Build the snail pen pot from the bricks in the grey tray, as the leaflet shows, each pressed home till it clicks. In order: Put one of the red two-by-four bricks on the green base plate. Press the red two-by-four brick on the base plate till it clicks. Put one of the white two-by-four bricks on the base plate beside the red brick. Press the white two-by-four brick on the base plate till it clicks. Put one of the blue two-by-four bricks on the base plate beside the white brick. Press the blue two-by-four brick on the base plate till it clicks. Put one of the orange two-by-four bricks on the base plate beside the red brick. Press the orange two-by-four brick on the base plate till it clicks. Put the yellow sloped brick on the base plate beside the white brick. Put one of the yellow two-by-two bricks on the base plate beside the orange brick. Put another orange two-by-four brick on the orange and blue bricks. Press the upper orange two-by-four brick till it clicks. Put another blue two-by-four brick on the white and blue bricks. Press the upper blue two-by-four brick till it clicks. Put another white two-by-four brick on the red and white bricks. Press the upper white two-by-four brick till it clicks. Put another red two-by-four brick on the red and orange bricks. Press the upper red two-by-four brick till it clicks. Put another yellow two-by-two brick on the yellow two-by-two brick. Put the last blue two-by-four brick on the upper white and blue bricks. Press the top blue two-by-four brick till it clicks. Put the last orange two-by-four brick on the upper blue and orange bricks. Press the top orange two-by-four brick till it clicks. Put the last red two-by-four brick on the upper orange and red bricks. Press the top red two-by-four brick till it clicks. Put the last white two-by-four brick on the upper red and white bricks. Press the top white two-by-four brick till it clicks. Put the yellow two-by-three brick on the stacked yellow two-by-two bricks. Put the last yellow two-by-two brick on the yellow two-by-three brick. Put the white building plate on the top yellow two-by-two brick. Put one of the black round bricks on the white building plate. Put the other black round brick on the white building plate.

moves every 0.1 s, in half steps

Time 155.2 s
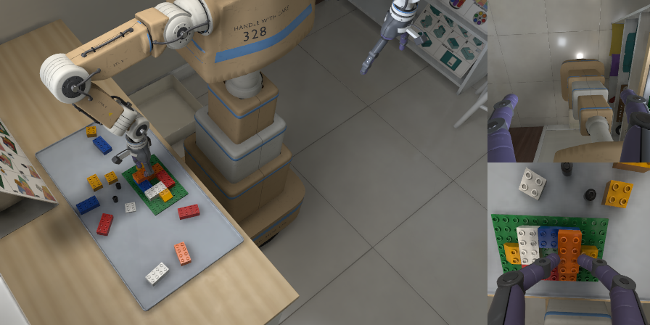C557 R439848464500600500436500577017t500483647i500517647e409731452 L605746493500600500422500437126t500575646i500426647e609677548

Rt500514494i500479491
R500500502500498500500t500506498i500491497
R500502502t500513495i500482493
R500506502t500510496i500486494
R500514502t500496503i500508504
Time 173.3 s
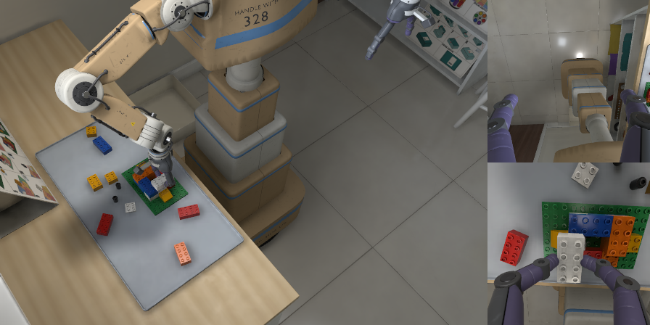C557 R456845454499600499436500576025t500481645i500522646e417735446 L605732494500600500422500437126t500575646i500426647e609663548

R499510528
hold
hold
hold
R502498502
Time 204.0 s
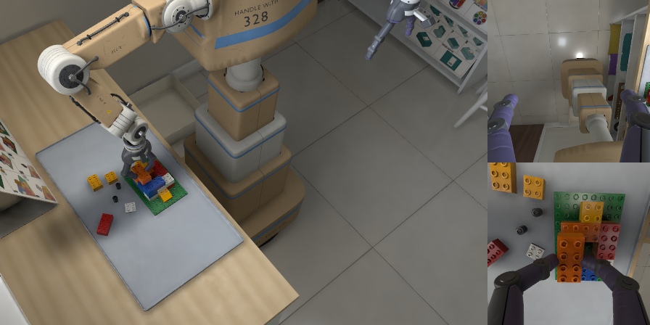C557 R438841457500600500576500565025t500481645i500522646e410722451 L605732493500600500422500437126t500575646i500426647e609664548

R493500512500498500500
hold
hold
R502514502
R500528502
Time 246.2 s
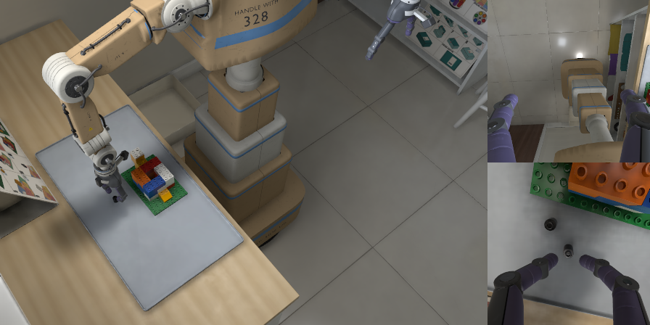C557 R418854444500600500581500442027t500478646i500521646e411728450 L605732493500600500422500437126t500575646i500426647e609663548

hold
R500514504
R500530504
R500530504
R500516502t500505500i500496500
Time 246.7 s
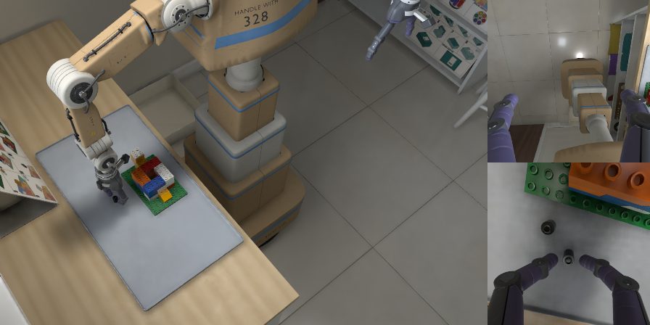C557 R418860444500600500581500442026t500478646i500521646e413733450 L605732493500600500422500437126t500575646i500426647e609664548

hold
R500496502t500505500i500496500
Rt500505500i500496500
Rt500505500i500496500
Rt500505500i500496500
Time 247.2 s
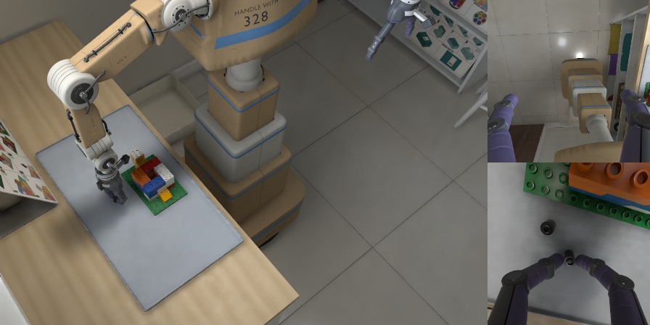C557 R418860444500600500581500442014t500486646i500516647e413734450 L605732493500600500422500437126t500575646i500426647e609664548

Rt500501500i500499500
Rt500505498i500493498
R500494502t500509496i500487495
R500476502t500511495i500484493
R502454506
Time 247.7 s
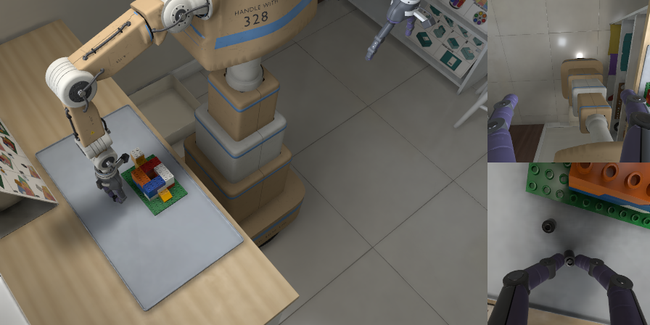C557 R418857444500600500581500442011t500487646i500515646e412732450 L605732493500600500422500437126t500575646i500426647e609664548

R509434524500504500500t500511495i500484493
R518420547500508500500
R528412572500516500500
R536416590500522498500
R541428602500526498500
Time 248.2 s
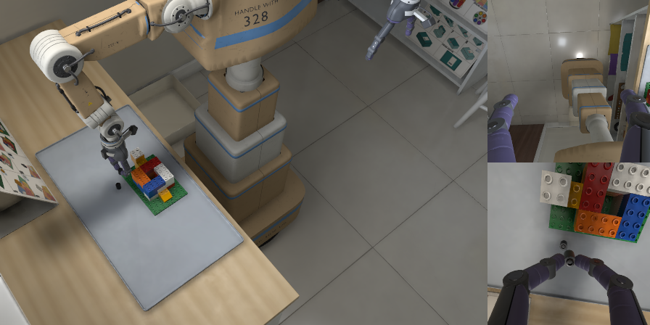C557 R424837460500600499573500432010t500488646i500514646e408714453 L605732493500600500422500437126t500575646i500426647e609664548

R543444602500524498500
R536462588502518500500
R525478563502510500500
R512490535
R503496514
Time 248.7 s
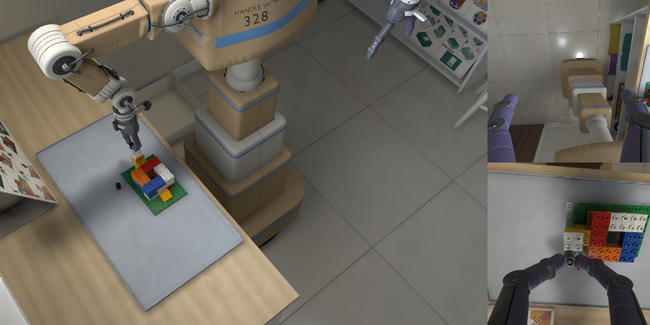C557 R431831476499600500565501424010t500488646i500514646e407712454 L605732493500600500422500437126t500575646i500426647e609664548

hold
hold
R500510504
R500522504
R500526504
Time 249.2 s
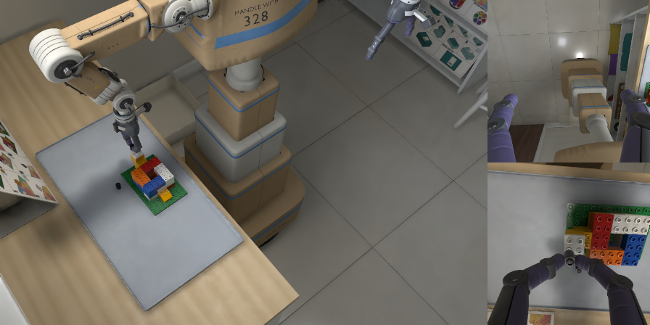C557 R431834476500600500565500424010t500488646i500514646e407715454 L605732493500600500422500437126t500575646i500426647e609664548

R500522502
R500514502
R500508504
R500504504
R500504502
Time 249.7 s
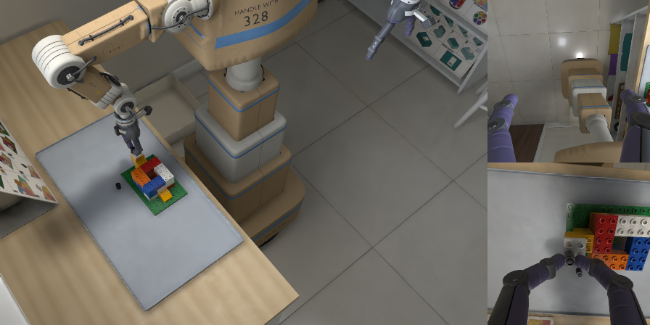C557 R431837476500600500565500424010t500488646i500514646e408719453 L605732493500600500422500437126t500575646i500426647e609664548

hold
hold
R498496502
R500492502
R500492502
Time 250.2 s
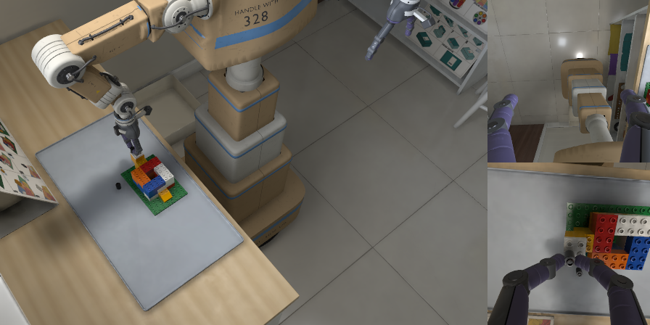C557 R431837476500600500565500424010t500488646i500514646e408719453 L604732493500600500422500437126t500575646i500426647e609664548

hold
hold
hold
R500492504
R500486504
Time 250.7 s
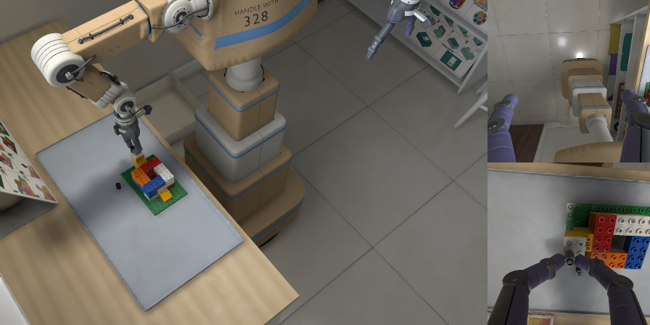C557 R431836476500600500565500424010t500488646i500514646e408718453 L605732493500600500422500437126t500575646i500426647e609664548

R500478504
R500476502
R500478502
R502482502
R502488504
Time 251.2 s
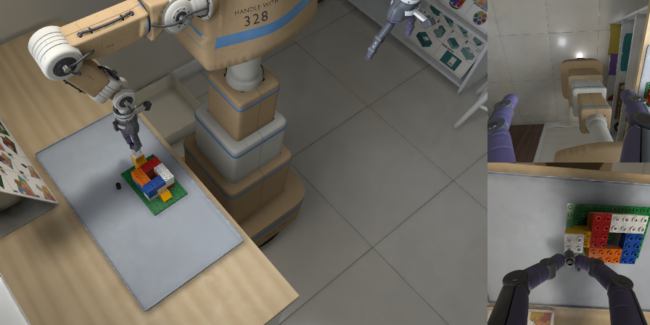C557 R431831476500600500565500424010t500488646i500514646e407713454 L605732493500600500422500437126t500575646i500426647e609664548

hold
hold
hold
R500510502
R498520502
R498524502
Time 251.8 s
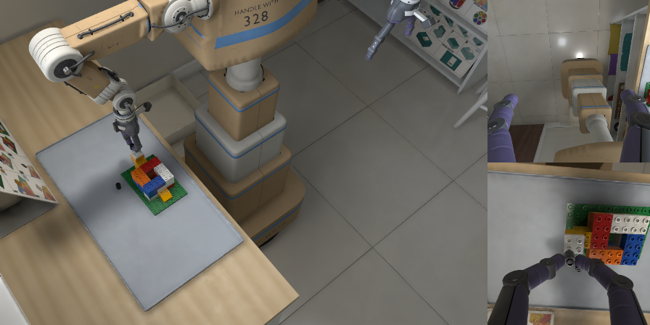C557 R431833476500600500566500424010t500488646i500514646e407715454 L605732493500600500422500437126t500575646i500426647e609664548

R500522504
R500514504
R500508504
R500504502
R502504502
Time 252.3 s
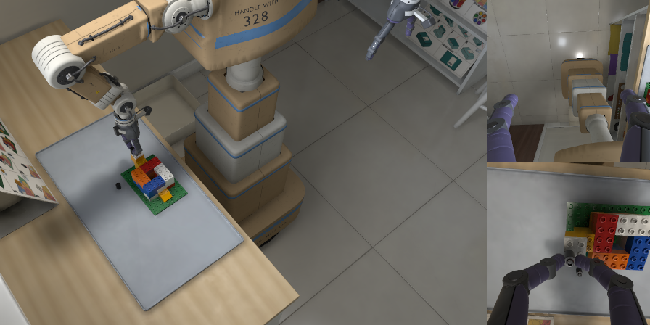C557 R431837476500600500565500424010t500488646i500514646e408719453 L605732493500600500422500437126t500575646i500426647e609664548

hold
hold
R500500502
hold
hold
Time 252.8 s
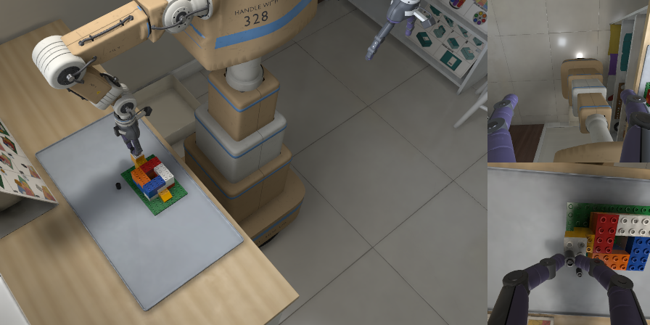C557 R431838476500600500565501424010t500488646i500514646e408719453 L605732493500600500422500437126t500575646i500426647e609664548

R502502502
R502504502
R502506502
R500506500
hold
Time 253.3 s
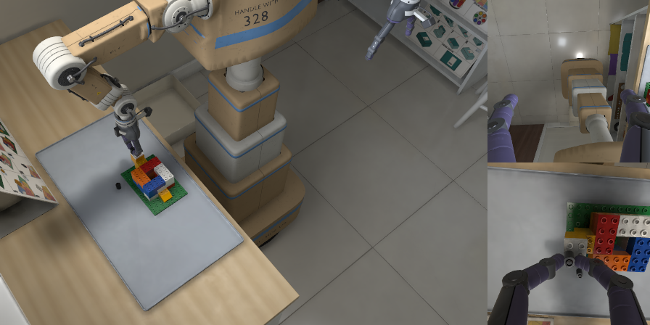C557 R431838476500600501565501424010t500487646i500514645e408720453 L605732493500600500422500437126t500575646i500426647e609664548

R502504500
R502500500
R502498500
hold
hold
R502498502t500509497i500489497
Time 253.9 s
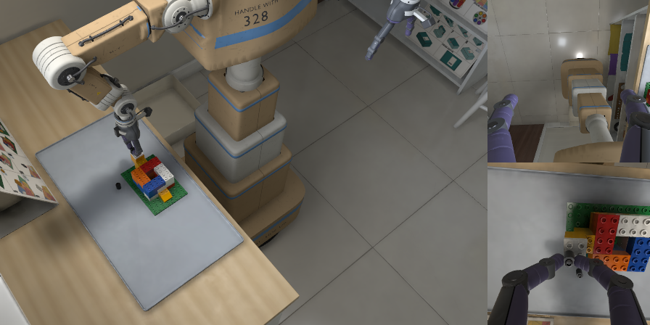C557 R431838476500600501565501424010t500487646i500514645e408720453 L605732493500600500422500437126t500575646i500426647e609664548

Rt500503499i500496499
Rt500499500i500501500
R502498502t500497500i500503500
Rt500495500i500505500
R500492502t500493499i500507500
R500474502i500504501
R496456498t500497500
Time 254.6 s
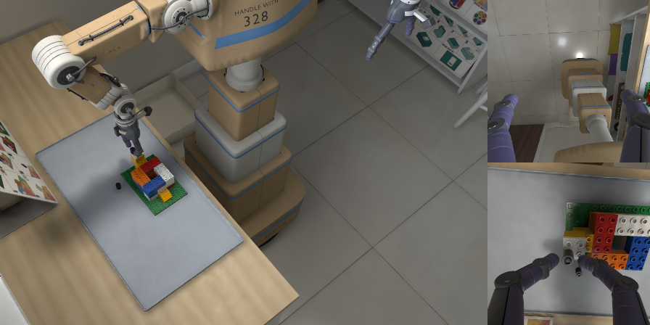C557 R431836476500600500565500424025t500479646i500520646e408718453 L605732493500600500422500437126t500575646i500426647e609664548

R481460473498496500500i500501501
R465480446498488500500
R455520430500480500500
R453556430500474500500
R463582444500474500500
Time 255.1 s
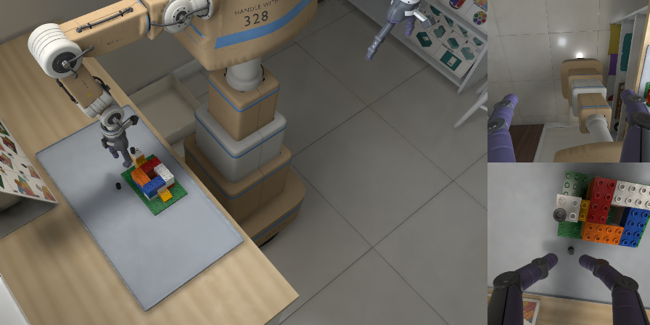C557 R422837462500600500575500434026t500478646i500521647e408713453 L605732493500600500422500437126t500575646i500426647e609664548

R474588461500478500500
R489576481500486500500
R496554496
R500524504
R502506504
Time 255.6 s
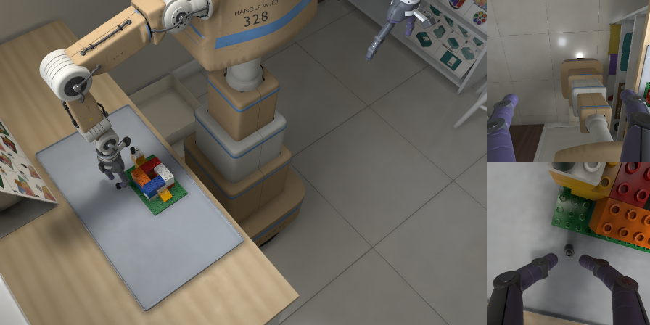C557 R419854456501600501581500442026t500478646i500521647e410728452 L605732493500600500422500437126t500575646i500426647e609664548

R502498502
hold
R500500502
R500514502
R500530502
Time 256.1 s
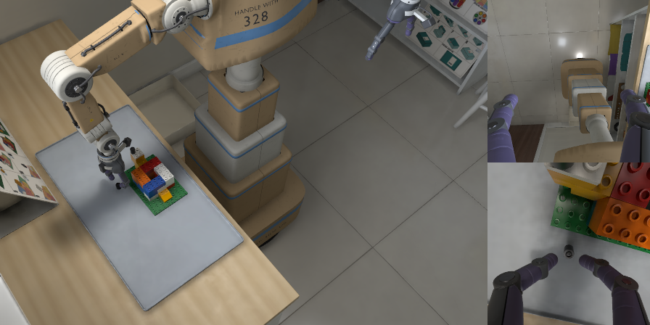C557 R419856456500600500581500442026t500478646i500521647e410730452 L605732493500600500422500437126t500575646i500426647e609664548

R500528502
R500514502t500505500i500495500
hold
Rt500505500i500495500
Rt500505500i500495500
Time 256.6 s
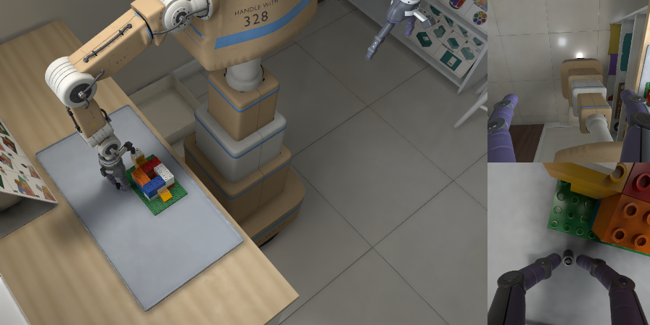C557 R419860456500600500581500442018t500483646i500517647e411734452 L605732493500600500422500437126t500575646i500426647e609664548

Rt500505500i500495500
Rt500505500i500495500
Rt500502499i500496498
Rt500506497i500490496
R502494502t500510495i500484493
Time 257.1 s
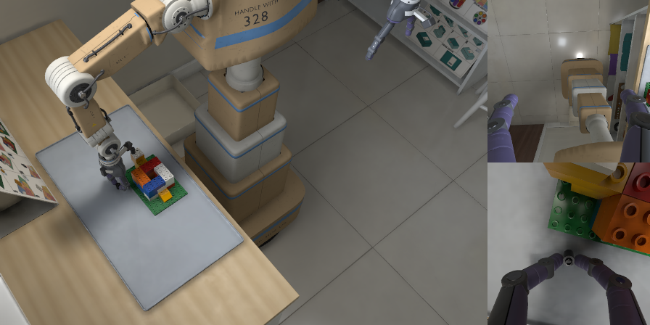C557 R419860456500600500581500442012t500485646i500514647e411734452 L605732493500600500422500437126t500575646i500426647e609664548

R502476502t500511495i500484493
R500452504i500484493
R502424506
R507402512500502500500
R522388533500512500500e483398515
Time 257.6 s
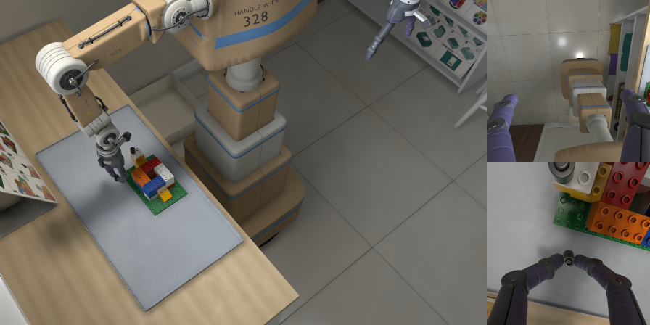C557 R419848457500600500581500442011t500486646i500513646e409720452 L605732493500600500422500437126t500575646i500426647e609664548

R537390556500522500500e487406521
R554422581500528498500e493452516
R561460591500528498500e496502506
R554490579500522498500e498536498
R537504554500512500500e502546494
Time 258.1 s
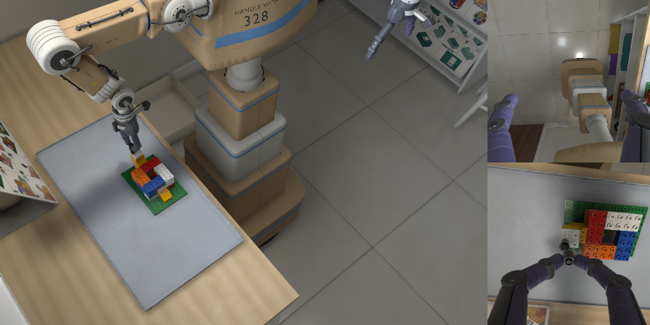C557 R432829475500600500567500426011t500486646i500513646e407711455 L605732494500600500422500437126t500575646i500426647e609664548

R518506531e506532492
R505502514500502500500e500508496
hold
hold
R500510502
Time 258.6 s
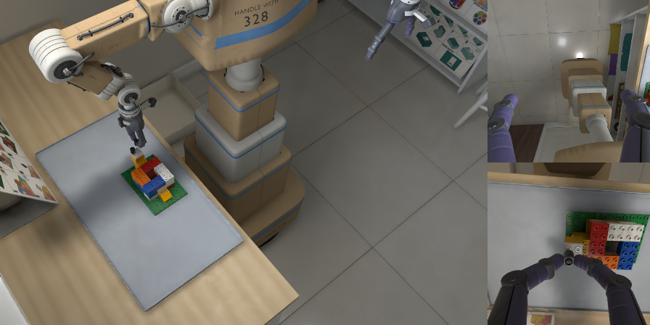C557 R434831479500600500565500424011t500486646i500513646e407715454 L605732493500600500422500437126t500575646i500426647e609664548

R500522500
R500526500
R498522500
R498514502
R500506504
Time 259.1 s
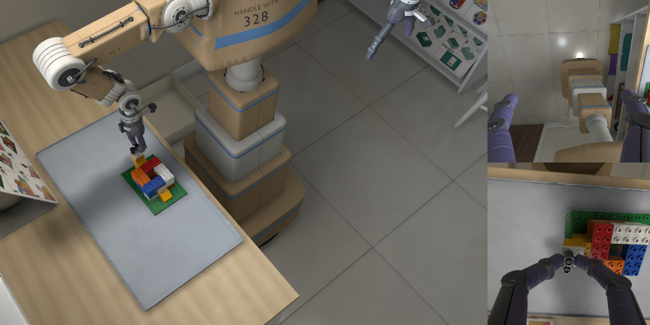C557 R434836478500600500565500424011t500486646i500513646e408721453 L605732493500600500422500437126t500575646i500426647e609664548

R500504504
R500504502
hold
R500502502
hold
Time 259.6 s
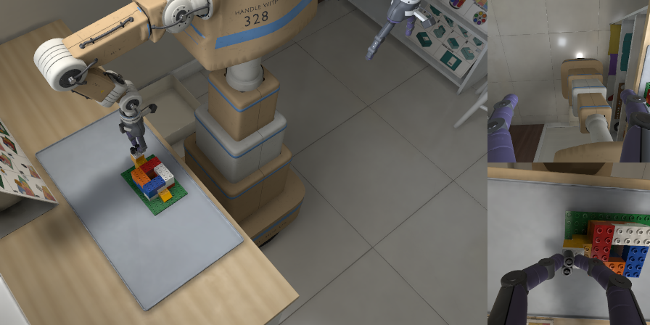C557 R434837478500600500565500424010t500487645i500513646e408722453 L605732493500600500422500437126t500575646i500426647e609664548

hold
R498496502
R498492502
R500492502
hold
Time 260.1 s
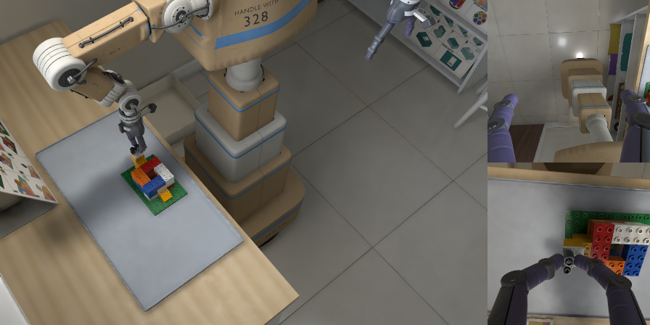C557 R434836478500600500565500424010t500487645i500513646e408721453 L604732493500600500422500437126t500575646i500426647e609664548

hold
hold
R500492504
R500484504
R500478504
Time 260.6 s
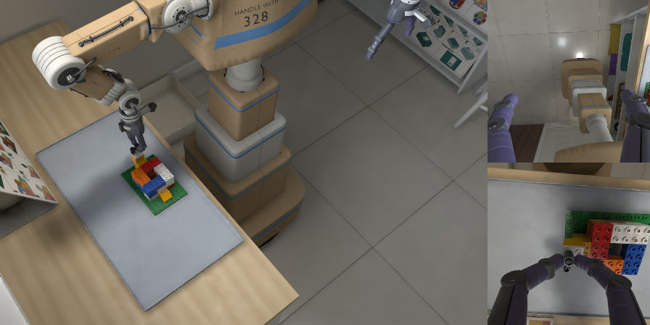C557 R434835478500600500565500424010t500487645i500513646e408720453 L605732493500600500422500437126t500575646i500426647e609664548

R502476504
R502478504
R502482504
hold
R500494504
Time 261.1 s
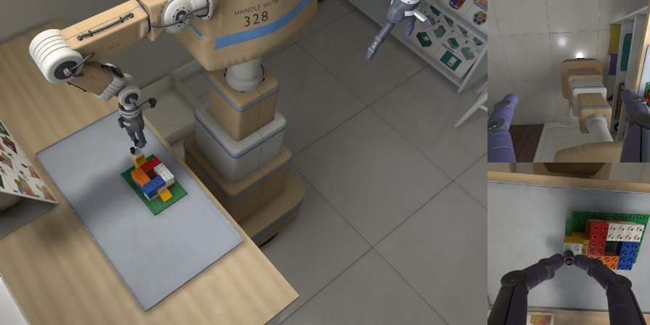C557 R434831478500600500565500424010t500487645i500513646e407716454 L605732493500600500422500437126t500575646i500426647e609664548

hold
hold
R500510504
R500522504
R498524502
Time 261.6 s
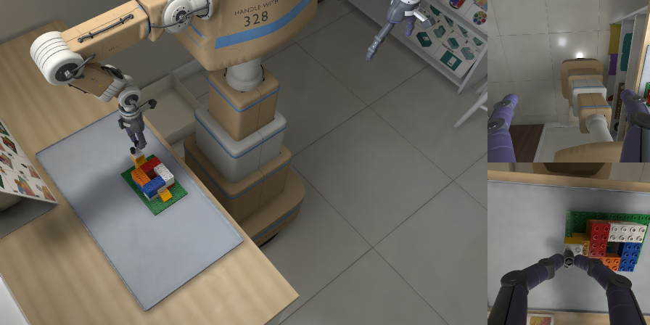C557 R434833479500600500565500424010t500487645i500513646e407718454 L605732493500600500422500437126t500575646i500426647e609664548

R498522502
R500514502
R500508502
R500504502
R500504504
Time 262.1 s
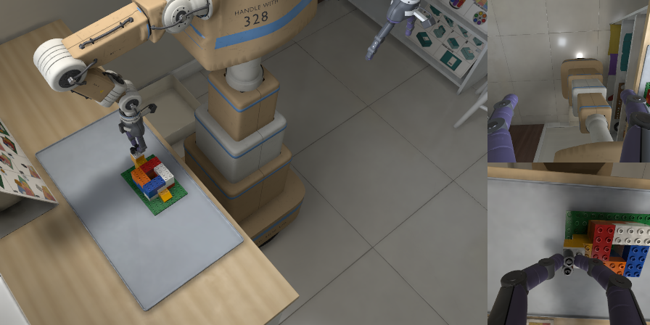C557 R434837478500600500565500424010t500487645i500513646e408722453 L605732493500600500422500437126t500575646i500426647e609664548

hold
R500500502
hold
hold
R500502502t500509497i500483493
